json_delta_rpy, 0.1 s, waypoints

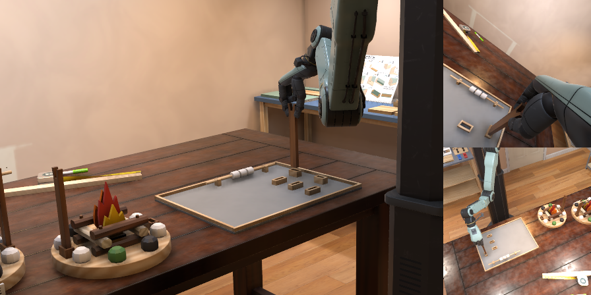R 584 -410 1129, 2 0 -100, 99 -16 2, 8, tips 20 36 148, 21 75 150, 8 52 80, -14 49 71. Base. Camera -618 1059 1504, 70 -67 -25, -70 -71 -5

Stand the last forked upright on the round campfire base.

{"arm": {"position": {"x": -10.6, "y": 133.0, "z": 26.2}, "rotation": {"roll": 0.1, "pitch": 0.1, "yaw": 0.1}, "grip": 0.00, "thumb": {"thumb_x": 2.8, "thumb_y": 22.7, "thumb_z": -7.6}, "index": {"index_x": 3.7, "index_y": -22.5, "index_z": -8.8}, "middle": {"middle_x": 0.0, "middle_y": 1.9, "middle_z": -4.6}, "ring": {"ring_x": 0.0, "ring_y": 2.9, "ring_z": -3.5}}}
